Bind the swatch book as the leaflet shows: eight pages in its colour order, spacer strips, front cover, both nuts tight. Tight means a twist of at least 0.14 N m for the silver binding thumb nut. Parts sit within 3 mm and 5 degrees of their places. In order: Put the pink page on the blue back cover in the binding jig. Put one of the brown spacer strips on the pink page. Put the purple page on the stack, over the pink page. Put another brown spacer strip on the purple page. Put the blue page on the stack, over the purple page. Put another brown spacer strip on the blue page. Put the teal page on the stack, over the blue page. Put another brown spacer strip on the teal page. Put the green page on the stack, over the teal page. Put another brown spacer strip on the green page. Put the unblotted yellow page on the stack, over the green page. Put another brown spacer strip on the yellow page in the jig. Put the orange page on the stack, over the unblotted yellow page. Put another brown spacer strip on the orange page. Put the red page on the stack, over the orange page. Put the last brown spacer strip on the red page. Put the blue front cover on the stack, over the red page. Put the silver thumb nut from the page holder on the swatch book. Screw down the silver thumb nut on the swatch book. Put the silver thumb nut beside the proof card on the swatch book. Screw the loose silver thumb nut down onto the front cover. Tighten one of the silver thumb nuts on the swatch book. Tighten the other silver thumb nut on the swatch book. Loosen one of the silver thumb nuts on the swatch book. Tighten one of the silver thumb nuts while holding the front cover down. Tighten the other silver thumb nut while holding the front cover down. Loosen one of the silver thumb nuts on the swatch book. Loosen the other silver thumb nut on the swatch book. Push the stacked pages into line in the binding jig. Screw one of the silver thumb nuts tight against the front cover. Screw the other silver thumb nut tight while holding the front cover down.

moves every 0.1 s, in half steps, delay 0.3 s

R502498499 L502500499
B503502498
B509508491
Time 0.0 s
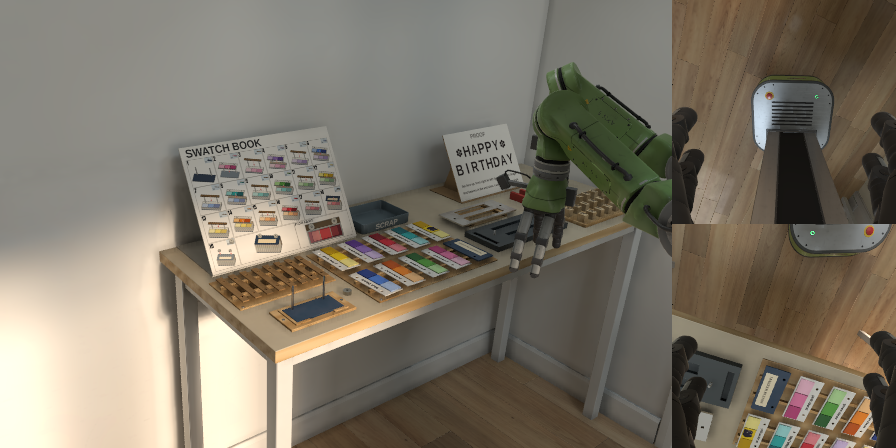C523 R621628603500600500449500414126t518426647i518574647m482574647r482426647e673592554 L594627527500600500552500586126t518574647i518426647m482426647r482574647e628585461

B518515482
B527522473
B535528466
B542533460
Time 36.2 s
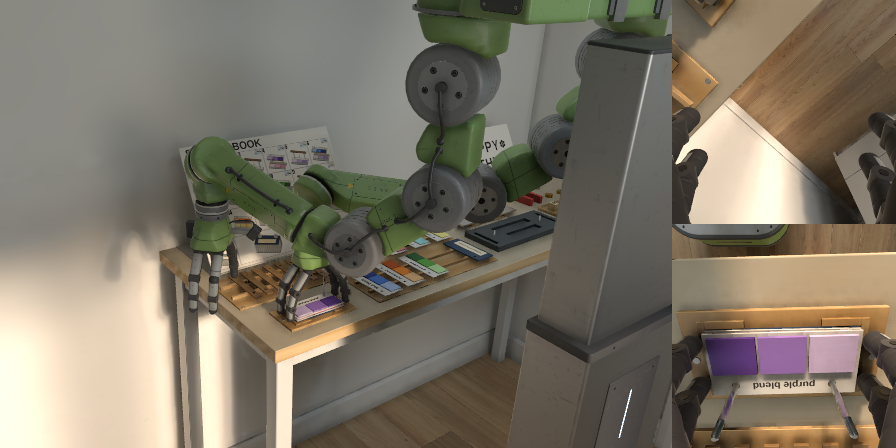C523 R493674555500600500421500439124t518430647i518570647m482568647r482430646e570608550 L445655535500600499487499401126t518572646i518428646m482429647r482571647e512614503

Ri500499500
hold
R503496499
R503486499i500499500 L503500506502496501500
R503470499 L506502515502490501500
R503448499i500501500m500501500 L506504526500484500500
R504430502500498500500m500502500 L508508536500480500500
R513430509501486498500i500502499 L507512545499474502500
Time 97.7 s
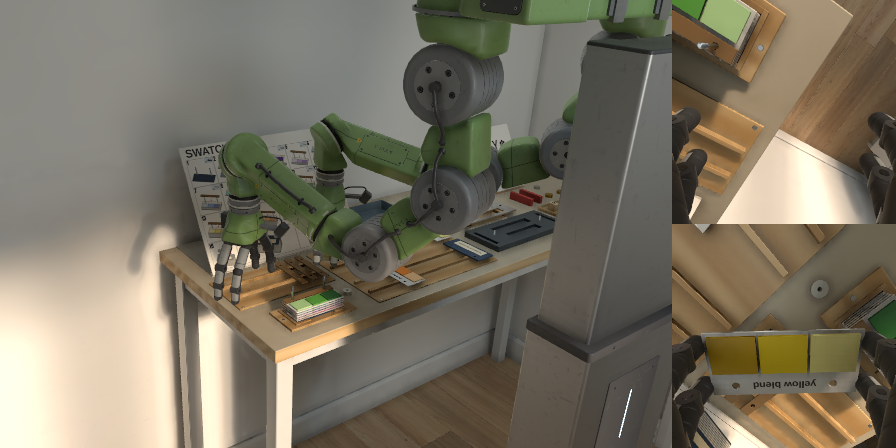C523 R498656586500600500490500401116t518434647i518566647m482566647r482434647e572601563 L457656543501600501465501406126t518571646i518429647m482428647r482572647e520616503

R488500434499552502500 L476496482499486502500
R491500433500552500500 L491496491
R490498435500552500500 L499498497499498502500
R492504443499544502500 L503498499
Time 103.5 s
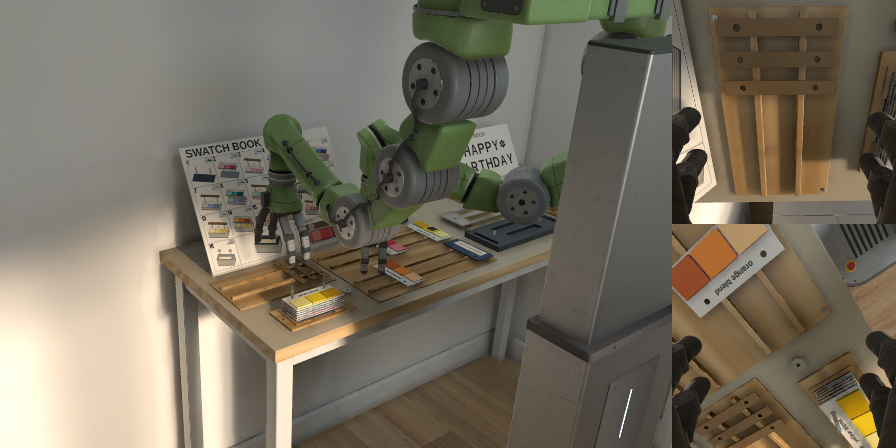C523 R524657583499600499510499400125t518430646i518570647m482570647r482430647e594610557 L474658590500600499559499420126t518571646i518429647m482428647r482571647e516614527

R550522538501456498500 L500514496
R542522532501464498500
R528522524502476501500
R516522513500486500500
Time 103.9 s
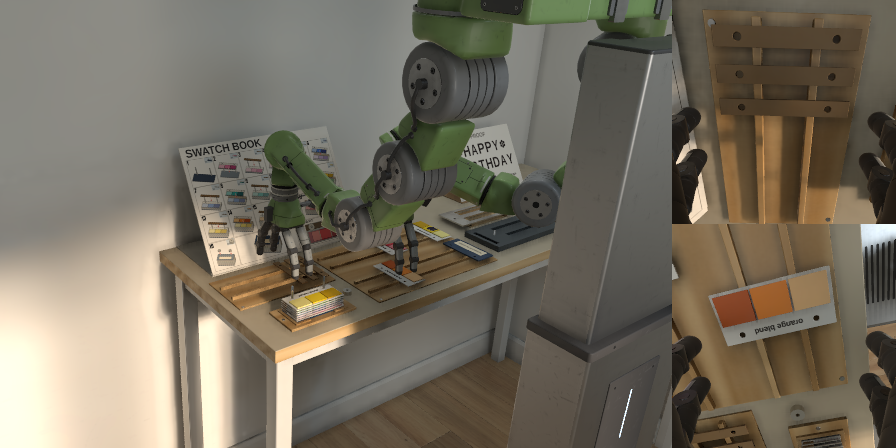C523 R536662593500600500547500412125t518430646i518570647m482570647r482430647e602611557 L475667591500600500561500421126t518571646i518429647m482428647r482571647e517615527

R509514505
R503504499
R501498498502500501500
hold
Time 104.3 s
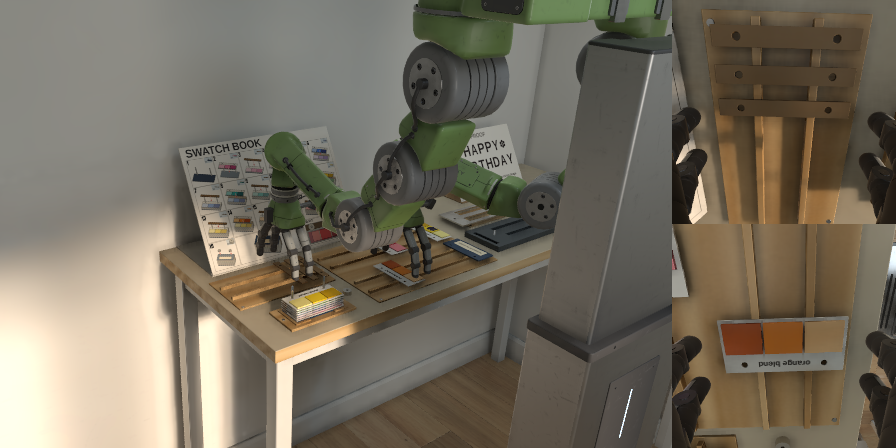C523 R541667598500600499561499421125t518430646i518570647m482570647r482430647e606613557 L475667591500600500561500421126t518571646i518429647m482428647r482571647e517615526

hold
hold
hold
L499500497
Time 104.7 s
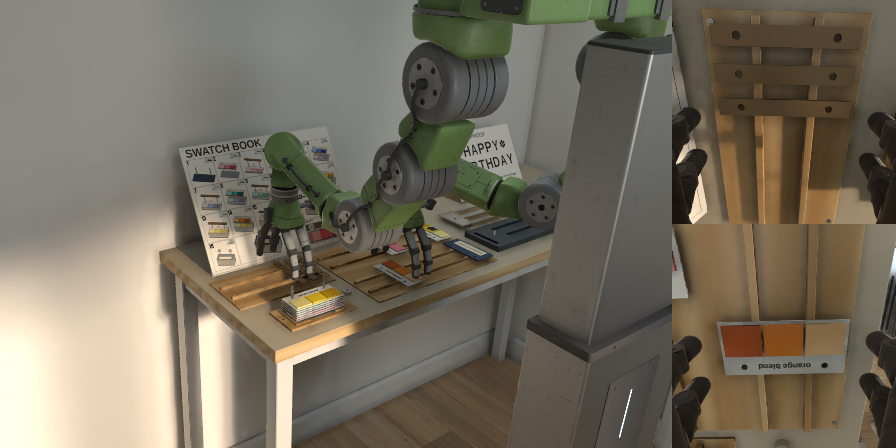C523 R541667598500600500561500421125t518430646i518570647m482570647r482430647e606613556 L475667591500600500561500421126t518571646i518429647m482428647r482571647e517615526

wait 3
L501506498
L501516498
L501524498
L501526498
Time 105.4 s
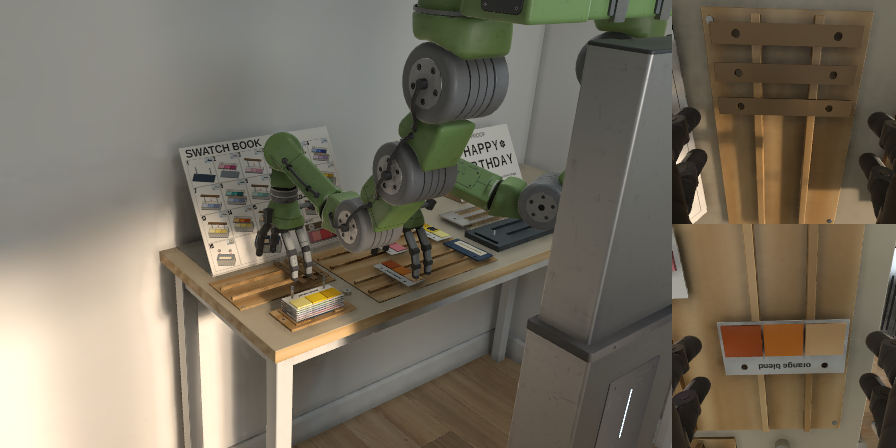C523 R541667598500600500561500421125t518430646i518570647m482570647r482430647e606613557 L474667591500600500561500421126t518571646i518429647m482428647r482571647e517615526

L501522498500500500500
L501516498
L503510499
hold
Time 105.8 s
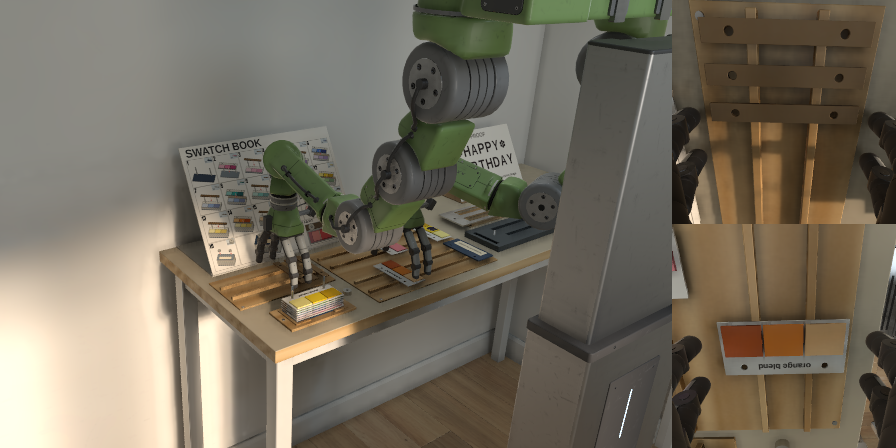C523 R541667598500600500561500421125t518430646i518570647m482570647r482430647e606613557 L474672590500600500561500421126t518571646i518429647m482428647r482571647e517616526

hold
Lt500497500i500503500m500503500r500497500
Lt500495500i500505500m500505500r500495500
L501498498t500495500i500505500r500495500
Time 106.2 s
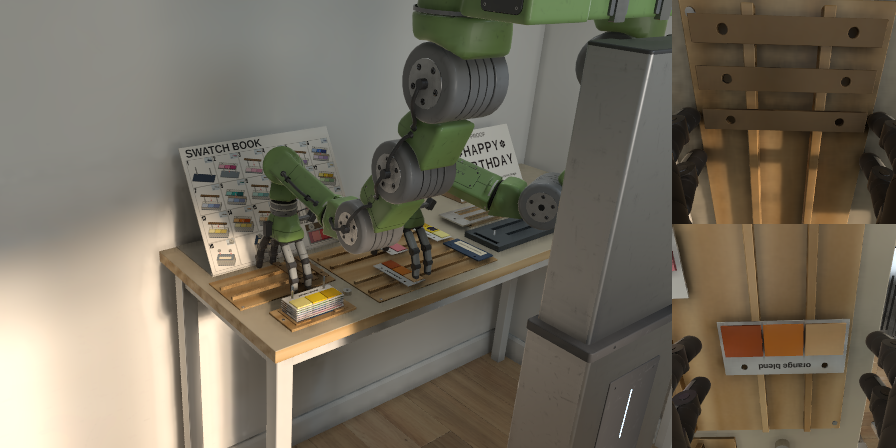C523 R541667598500600500561500421125t518430646i518570647m482570647r482430647e606613557 L474675591500600500561500421126t518571646i518429647m482428647r482571647e517616526

Lt500496500i500505500m500504500r500495500
Lt500500501i500501500m500501500r500499500
Lt500498502i500507502m500506502r500495502
Lt500495502i500510503m500508502r500492502
hold
Lt500493501i500509502m500506501
R501500498 Lt500492501
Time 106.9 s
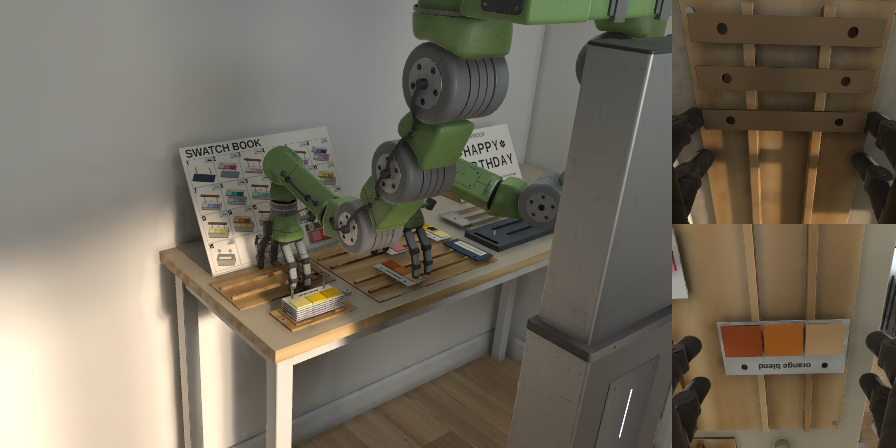C523 R541667598500600500561500421125t518430646i518570647m482570647r482430647e606613557 L474675591500600500561500421118t518568647i518434646m482435647r482565647e517616526

Li500510501m500502500r500498500
L502500496t500494501
L502488496
L501474498
L500454500t500495501i500506501
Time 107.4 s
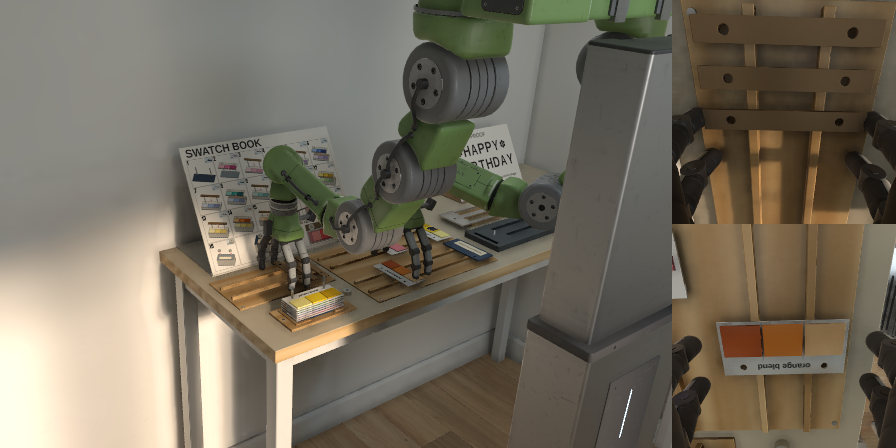C523 R541667598500600500561500421125t518430646i518570647m482570647r482430647e606613556 L474674591500600500561500421116t518566647i518435647m482440648r482559648e517616526

L501438498500502500500t500497501i500504501m500498500r500501500
L504426493500510500500i500503501m500497500r500503500
L507428488498520499500t500498500i500503501m500496499r500504499
L511454479498534499500t500499500i500503501m500497499r500504499
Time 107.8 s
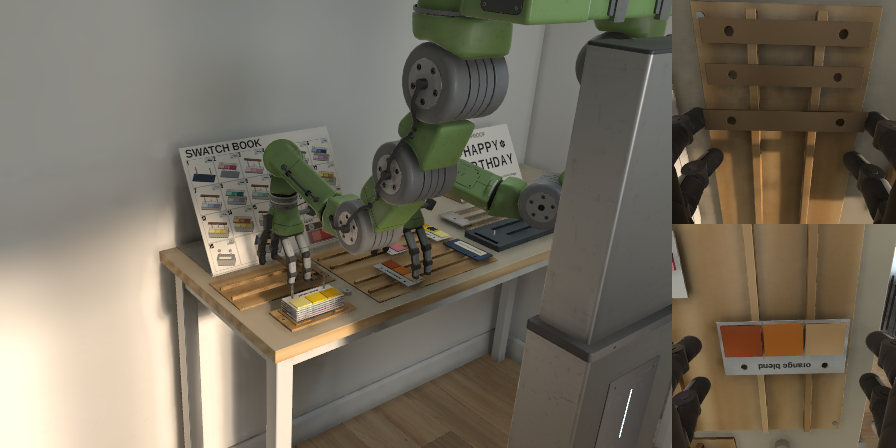C523 R541667598500600500561500421125t518430646i518570647m482570647r482430647e606613556 L474669590500600500561500421116t518567647i518435647m482442648r482558648e517616526

L514482471498544499500t500497501i500505502m500499500r500501500
L515496467498550499500i500505501m500501500r500499500
L515500467500552500500t500493501i500508501m500504500r500495500
L515500467499552502500t500491501i500511501m500508500r500492500
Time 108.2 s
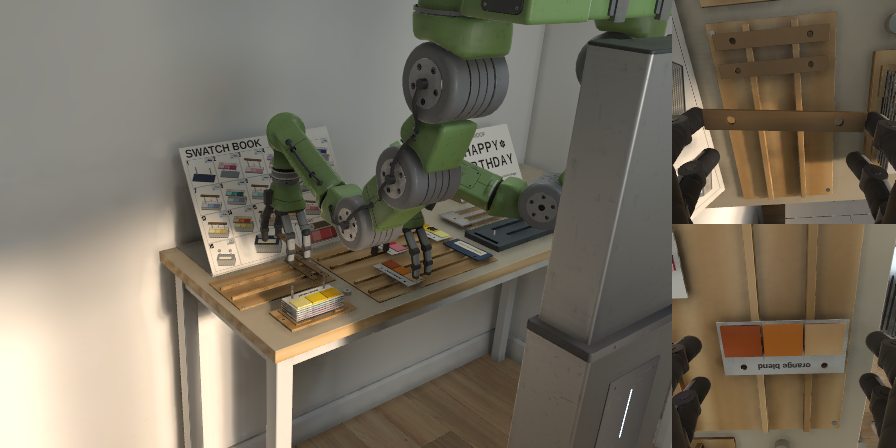C523 R541667598500600500561500421125t518430646i518570647m482570647r482430647e606613556 L476656588500600501548501412118t518567646i518434646m482438648r482562648e517614526

L517500468497550501500t500491501i500512502m500507501r500493501
L516498470498550499500t500493501i500510502m500503501r500497501
L514500469498552499500t500495501i500508502m500498500r500502500
Re499502502 L515500467500552500500t500496501i500507501m500496499r500504499e517494473
